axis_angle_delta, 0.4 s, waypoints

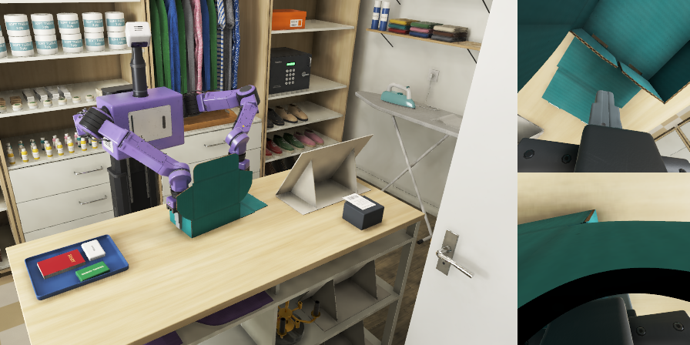R 543 -107 26, 0 0 -100, 1 -100 0, 14. L 535 160 100, 0 0 -100, -89 -46 0, 0. Base. Camera 1768 -796 923, -68 59 -44, 64 77 4

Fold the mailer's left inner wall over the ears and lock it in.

right position: 0.0 0.0 -0.5; rotation: 0.48 0.87 -0.06 0.3; gripper: 1.1
left position: 0.1 6.9 -1.6; rotation: 0.00 0.01 1.00 37.2
base: 0.0 0.0 0.0
